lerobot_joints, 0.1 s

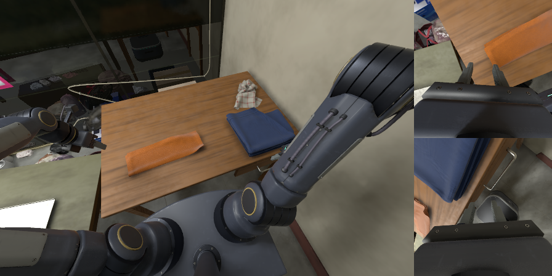R joints 17 17 -59 129 49 40 -66, 217 -419 855, 29 21 -93, -70 -62 -36, 38. L joints 28 13 18 106 -20 47 -28, 452 307 982, 23 -11 -97, -45 -90 0, 45. Torso joints 505. Base. Head -17 57. Camera 38 -21 1505, 51 -16 -84, -30 -96 0
{"right_j1.pos": 17.3, "right_j2.pos": 16.9, "right_j3.pos": -59.1, "right_j4.pos": 129.4, "right_j5.pos": 48.8, "right_j6.pos": 39.9, "right_j7.pos": -65.8, "right_grip.pos": 34, "left_j1.pos": 28.1, "left_j2.pos": 13.3, "left_j3.pos": 18.3, "left_j4.pos": 106.2, "left_j5.pos": -19.8, "left_j6.pos": 46.8, "left_j7.pos": -27.9, "left_grip.pos": 41, "t1.pos": 504.6, "forward.pos": 0.0, "left.pos": 0.0, "turn_left.pos": 0.0, "pan.pos": -17.2, "tilt.pos": 57.3}

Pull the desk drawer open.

{"right_j1.pos": 25.6, "right_j2.pos": 20.2, "right_j3.pos": -55.2, "right_j4.pos": 129.0, "right_j5.pos": 57.5, "right_j6.pos": 42.4, "right_j7.pos": -71.7, "right_grip.pos": 34, "left_j1.pos": 28.1, "left_j2.pos": 13.3, "left_j3.pos": 18.3, "left_j4.pos": 106.2, "left_j5.pos": -19.9, "left_j6.pos": 46.9, "left_j7.pos": -27.8, "left_grip.pos": 41, "t1.pos": 504.6, "forward.pos": -0.2, "left.pos": -0.1, "turn_left.pos": 0.0, "pan.pos": -17.2, "tilt.pos": 57.3}
